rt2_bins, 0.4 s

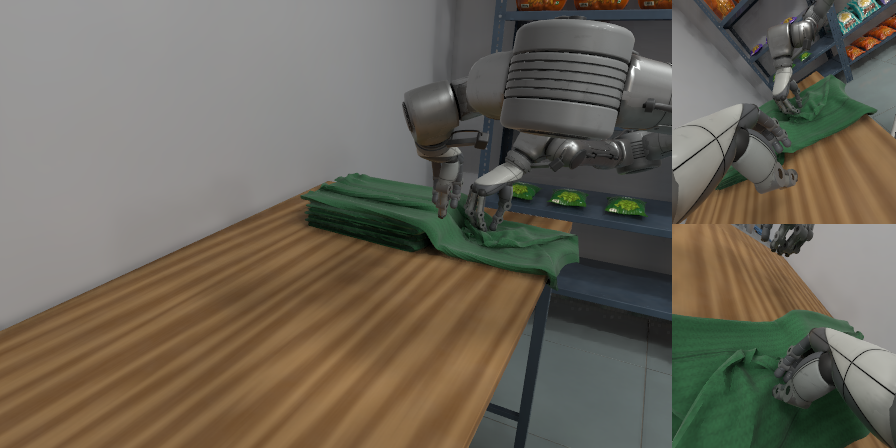R 588 -77 37, 2 3 -100, 70 71 3, 10, tips 16 37 135, 25 63 135, 6 64 135, -11 64 131. L 595 165 153, 2 -7 -100, -20 98 -7, 35, tips 14 -25 134, 25 -76 136, 7 -76 136, -11 -77 131. Base. Camera 234 1051 475, 53 -76 -36, -82 -57 0

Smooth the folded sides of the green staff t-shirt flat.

0 140 138 129 128 128 128 229 128 128 128 128 128 128 128 128 128 128 128 128 128 128 128 128 128 128 168 128 128 128 128 128 128 128 128 128 128 128 128 128 128 128
